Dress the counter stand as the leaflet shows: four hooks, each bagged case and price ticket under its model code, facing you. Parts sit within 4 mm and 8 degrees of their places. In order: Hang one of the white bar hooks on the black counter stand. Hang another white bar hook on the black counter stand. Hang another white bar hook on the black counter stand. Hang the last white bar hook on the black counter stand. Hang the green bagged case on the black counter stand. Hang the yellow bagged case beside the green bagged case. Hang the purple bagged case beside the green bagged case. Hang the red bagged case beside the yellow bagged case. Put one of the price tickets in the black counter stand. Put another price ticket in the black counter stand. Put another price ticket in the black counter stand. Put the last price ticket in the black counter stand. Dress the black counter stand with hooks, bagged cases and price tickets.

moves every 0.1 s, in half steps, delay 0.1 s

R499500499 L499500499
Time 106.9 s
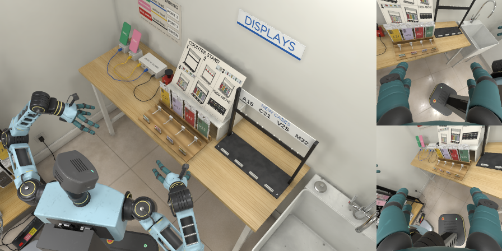C556 R488780388481562576589544487112t519434631i519566631m481566631r481434631e508813310 L400775447573567511535477409112t519566631i519434631m481434631r481566631e311796436

R499496499 L499496499
R497488497e500490500 L499488499e500488500
R497476497e500476500 L497476497e500476500
R497462497e499464499 L497462497e499462499
R497450497e500452500 L497450497e500452500
R497436497e503440503 L497436497e503440500
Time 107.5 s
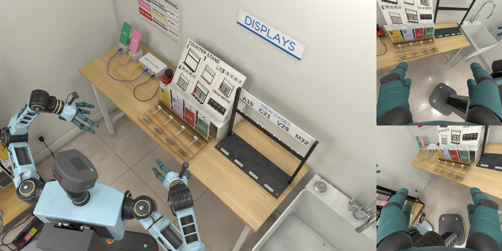C556 R488777388481562576589544486112t519434631i519566631m481566631r481434631e508810310 L400772447573567511535477409112t519566631i519434631m481434631r481566631e311793436

R499430499e504432504 L498430496e504434501
R500432497e503434503 L500432497e503436500
R500442497e501444501 L500442497e501444501
R497442497e500444500 L499442499e500444500
R497442497e500444500 L497442497e500444500
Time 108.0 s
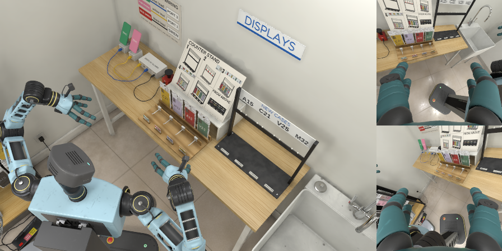C556 R488764388481562576589544486112t519434631i519566631m481566631r481434631e508795310 L400758447573567511535477409112t519566631i519434631m481434631r481566631e312778436

R497442497e500444500 L497444497e500444500
R499444499e500444500 L497444497e500446500
R499446499e500448500 L499446499e500448500
R499448499e499448499 L499448499e500448500
R497446497e500448500 L499448499e500448500
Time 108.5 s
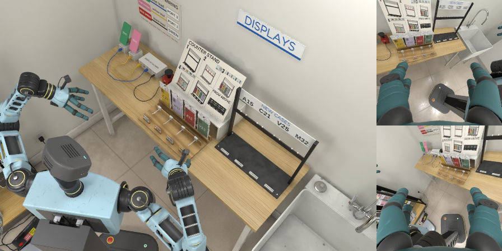C556 R488753388481562576589544486112t519434631i519566631m481566631r481434631e508786310 L400747447573567511535477409112t519566631i519434631m481434631r481566631e312769436

R497446497e500448500 L497446497e500448500
R497446497e501446501 L497446497e500446500
R499446499e500448500 L497446497e500448500
R499446499e500448500 L497446497e500446500
R499446499e499446499 L497446497e500446500
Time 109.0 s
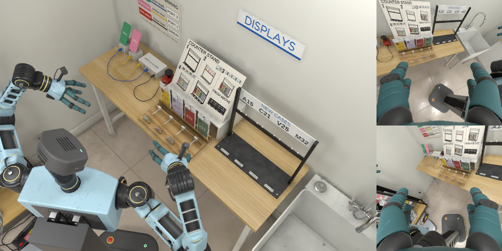C556 R488743388481562576589544486112t519434631i519566631m481566631r481434631e509775311 L400737447573567511535477409112t519566631i519434631m481434631r481566631e312759436

R497446497e499448499 L497446497e499446499
R497448497e499450499 L499448499e500448500
R498452496e497454497 L499454499e496450499
R498462496e493464496 L500462497e496460499
R497476497 L498476496e496472499
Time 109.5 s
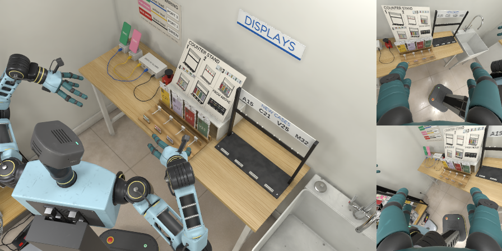C556 R488732388481562576589544486112t519434631i519566631m481566631r481434631e508765310 L400726447573567511535477409112t519566631i519434631m481434631r481566631e312748436

hold
hold
hold
hold
B504498501
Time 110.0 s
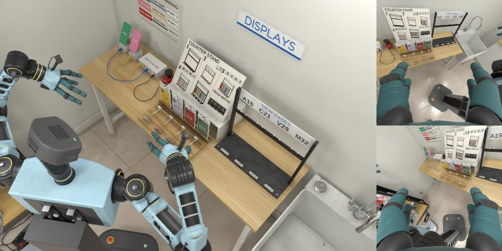C556 R488729388481562576589544486112t519434631i519566631m481566631r481434631e508762310 L400723447573567511535477409112t519566631i519434631m481434631r481566631e311745436

B515493504
B529487507
B541482510
L512506522 B547479511
R511504517 B547479512
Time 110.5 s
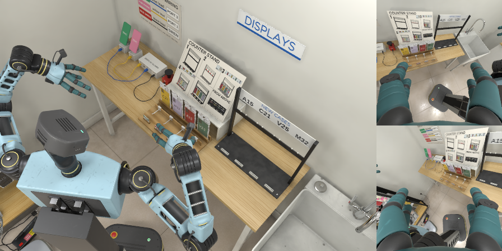C556 R495729403479562576589544489112t519434631i519566631m481566631r481434631e518761327 L406723461573567513537477410112t519566631i519434631m481434631r481566631e318745448

B541481510
B530486507
B515493504
hold
hold
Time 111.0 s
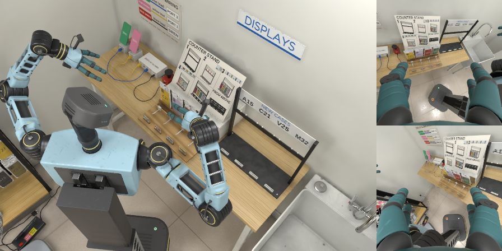C556 R504730420477562575589544491112t519434631i519566631m481566631r481434631e526762341 L413724475572568514539477411112t519566631i519434631m481434631r481566631e323745458

hold
hold
hold
hold
hold
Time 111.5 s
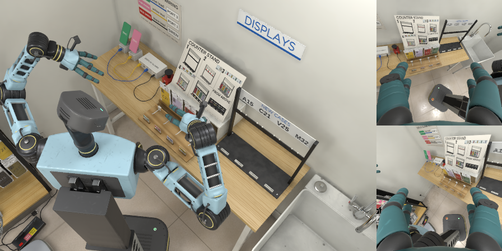C556 R502729418477562575589544491112t519434631i519566631m481566631r481434631e526762341 L412723473572567514539477411112t519566631i519434631m481434631r481566631e323745458

hold
hold
hold
hold
hold
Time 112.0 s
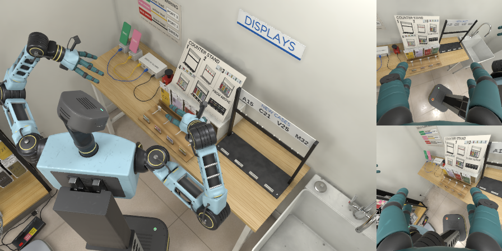C556 R502729417477562575589544491112t519434631i519566631m481566631r481434631e526762341 L411723473573567515539477411112t519566631i519434631m481434631r481566631e323745458

hold
E489508
E471522
E456532
E459530
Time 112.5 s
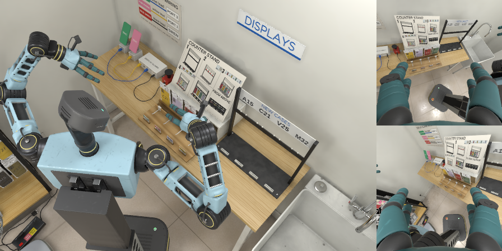C556 R502729418477562575589544491112t519434631i519566631m481566631r481434631e526762341 L412723473572567515539477411112t519566631i519434631m481434631r481566631e323745458

hold
hold
hold
hold
hold
hold
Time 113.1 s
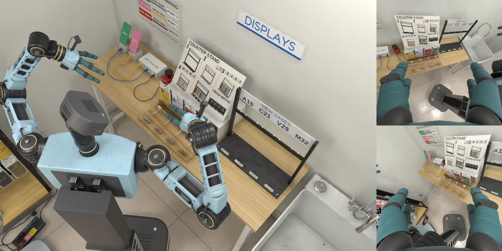C556 R502729418477562575589544491112t519434631i519566631m481566631r481434631e526762341 L412723473572567515539477411112t519566631i519434631m481434631r481566631e323745458

hold
R497498500
R492498511499498504500
R482496529499494509500e506480505
R471494553497488518500e511468508
R458494578496484526500e518450516
R446496602493482537500e522440524
